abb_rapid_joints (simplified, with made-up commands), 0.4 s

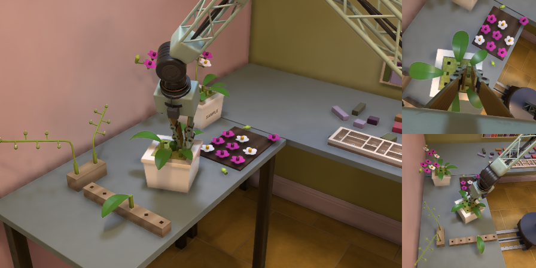R joints -8 47 94 -34 39 103, 907 10 143, 14 -33 -93, -93 -37 -1, 15. Torso joints 160. Camera 65 1077 921, 51 -71 -49, -81 -59 1
MoveAbsJ [-8.4,46.7,93.7,-33.7,39.0,103.0], v10, fine, tool0;
g_MoveTo 15.0;
Set_torso [160.1];

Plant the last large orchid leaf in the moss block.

MoveAbsJ [-12.3,45.4,90.5,-32.3,46.9,107.2], v200, fine, tool0;
g_MoveTo 21.7;
